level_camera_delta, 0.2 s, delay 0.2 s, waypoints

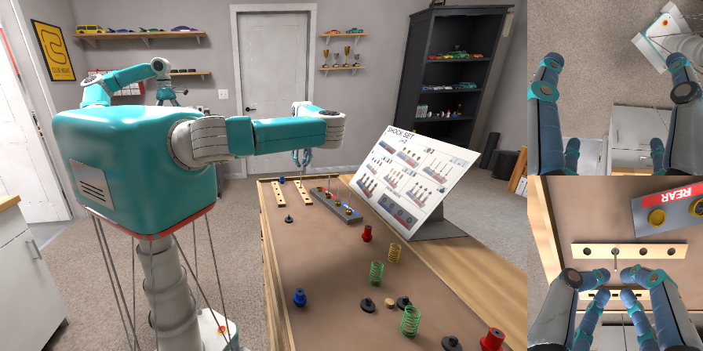R 146 334 954, 1 100 0, -63 0 -77, 20, tips 0 -16 123, 17 0 123, 0 17 123, -16 0 123. L -445 149 1149, 0 100 -1, 83 0 -55, 126, tips 0 73 123, 73 0 123, 0 -73 123, -73 0 123. Base. Camera 1327, -1 37 93, 100 4 0

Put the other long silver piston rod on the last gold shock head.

R500567500500500500501t500500500i500500500m500500499r500500499 L500500499501500499500 B499500500
